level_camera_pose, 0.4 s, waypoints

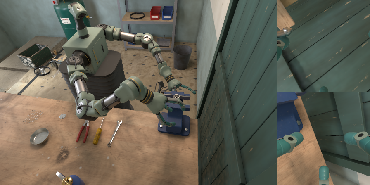R 110 603 430, 73 68 -6, 33 -44 -83, 72, tips 0 -44 146, 38 22 147, -38 22 147. L 230 854 725, 45 41 -79, -21 91 35, 137, tips 0 82 147, 53 -39 151, -71 -41 147. Camera 1688, -6 72 69, 100 8 0
R528651358573568494533456417072t500500500i500500500m500500500 L558713431545541421479591535137t500500500i500500500m500500500

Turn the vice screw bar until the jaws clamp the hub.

R527651357573568494533456417072t500501500 L542702434545541420480591536142i521505495
